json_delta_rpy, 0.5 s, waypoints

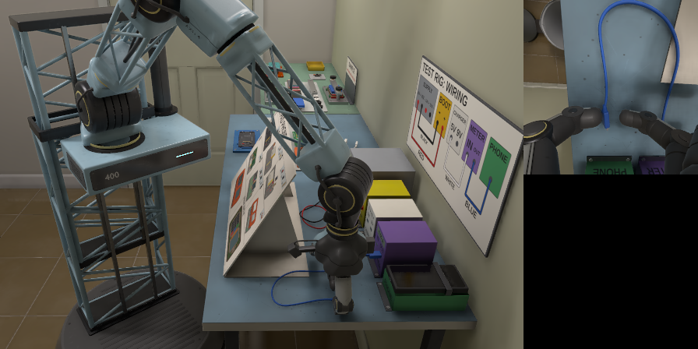R 720 200 10, -3 6 -100, -82 57 6, 22, tips 0 -24 158, 30 125 157, 0 22 160, -30 125 156. Base. Camera 1170 -339 683, -70 53 -49, 60 80 1

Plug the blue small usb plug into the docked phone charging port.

{"arm": {"position": {"x": -22.7, "y": 17.1, "z": 6.7}, "rotation": {"roll": -0.4, "pitch": -2.9, "yaw": 3.0}, "grip": 0.09, "thumb": {"thumb_x": 0.0, "thumb_y": 2.3, "thumb_z": 0.0}, "index": {"index_x": 0.0, "index_y": 0.1, "index_z": -0.1}, "middle": {"middle_x": 0.0, "middle_y": -4.5, "middle_z": -1.0}, "ring": {"ring_x": 0.0, "ring_y": -1.0, "ring_z": 1.0}}, "base": {"forward": 0.1, "left": 0.0, "turn_left": 0.0}}
